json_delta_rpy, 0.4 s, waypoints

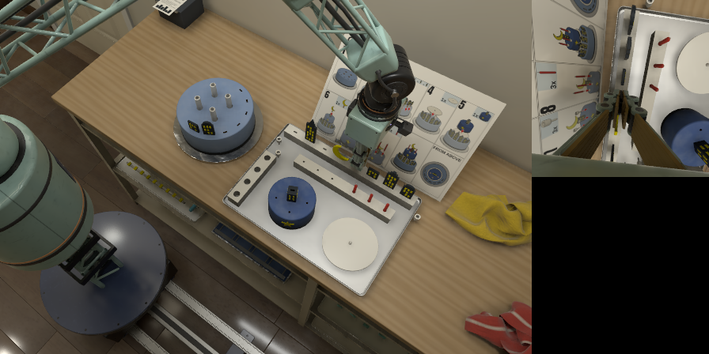R 610 -674 71, 0 0 -100, -100 2 0, 4. Base. Camera 18 -824 1044, 37 30 -88, 58 -81 -3

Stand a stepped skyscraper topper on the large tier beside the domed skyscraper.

{"arm": {"position": {"x": -2.8, "y": 7.6, "z": 73.1}, "rotation": {"roll": 0.0, "pitch": 0.0, "yaw": 1.5}, "grip": 0.03}, "base": {"forward": 0.1, "left": 0.2, "turn_left": 0.0}}
